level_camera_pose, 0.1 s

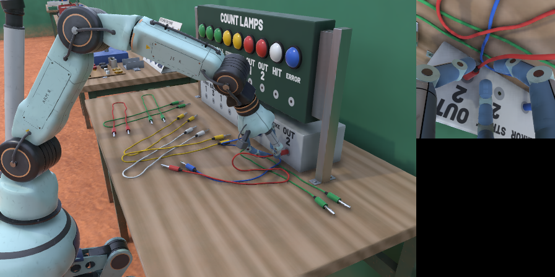R 153 424 795, 42 89 19, -49 5 87, 26, tips 0 -23 147, 17 10 147, -18 10 146. Base. Camera 473, -1 43 90, 100 3 0
R538606449542589519451505587026t500500500i500500500m500500500 B500500500

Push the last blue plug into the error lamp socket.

R534604447541591509468505595032t500499500i504502500m498501500
